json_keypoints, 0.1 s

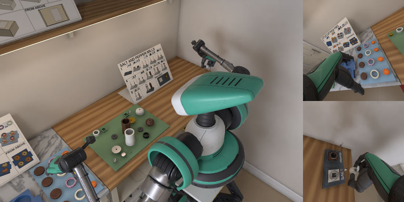R 408 -656 184, -1 0 -100, -46 -89 0, 10, tips 18 30 106, 18 64 108, 6 45 63, -10 43 55, -22 42 51. L 342 480 239, 0 0 -100, -96 -26 0, 96, tips 15 12 123, 21 -106 124, 4 -106 125, -13 -107 122, -28 -104 102. Base. Camera -231 600 1037, 52 -55 -65, -73 -69 0
{"right": {"points": [409.0, -656.1, 304.3, 414.5, -642.7, 184.3, 400.8, -668.9, 184.4], "thumb": [18.0, 29.8, 106.2], "index": [17.6, 63.5, 107.8], "middle": [6.3, 45.2, 62.9], "ring": [-10.4, 43.3, 55.4], "little": [-22.1, 42.1, 50.5]}, "left": {"points": [341.6, 480.3, 359.0, 285.9, 464.6, 239.0, 397.7, 495.3, 239.1], "thumb": [15.1, 12.0, 123.1], "index": [21.1, -105.7, 124.2], "middle": [4.0, -106.2, 125.3], "ring": [-12.5, -106.9, 121.5], "little": [-28.1, -104.4, 102.2]}, "base": [0.0, 0.0, 0.000]}

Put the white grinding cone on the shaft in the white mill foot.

{"right": {"points": [420.3, -662.2, 301.0, 423.7, -653.0, 181.0, 414.2, -670.6, 181.0], "thumb": [17.0, 35.8, 104.2], "index": [19.6, 54.5, 103.8], "middle": [6.3, 44.5, 62.6], "ring": [-10.6, 43.6, 55.2], "little": [-21.7, 42.1, 50.5]}, "left": {"points": [342.0, 480.3, 358.9, 286.2, 464.6, 238.9, 398.1, 495.3, 238.9]}}
